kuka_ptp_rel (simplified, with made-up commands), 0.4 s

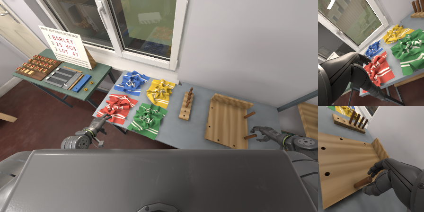R joints -44 52 29 76 106 -45 -71, 258 -584 112, 0 0 -100, 96 26 0, 34, tips 13 16 105, 20 62 105, 5 62 106, -9 34 54, -18 33 49. L joints -44 17 18 132 35 -43 -14, 306 297 168, 21 -3 -98, -97 13 -21, 81, tips 13 11 103, 20 -89 104, 5 -90 105, -8 -33 56, -18 -33 50. Torso joints 849. Base. Head 0 62. Camera 115 -2 761, 47 0 -88, 0 -100 0

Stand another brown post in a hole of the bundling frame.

R: PTP_REL {A1 -3.55, A2 0.98, A3 1.73, A4 15.42, A5 -11.95, A6 2.67, A7 18.22}
R: GRIP(33.4)
R: SET_ring({ring_x -0.1, ring_y 0.0, ring_z 1.1})
L: PTP_REL {A1 0.11, A2 -0.03, A3 -0.12, A4 -0.21, A5 -0.07, A6 0.09, A7 -0.06}
SET_torso({t1 1.0})
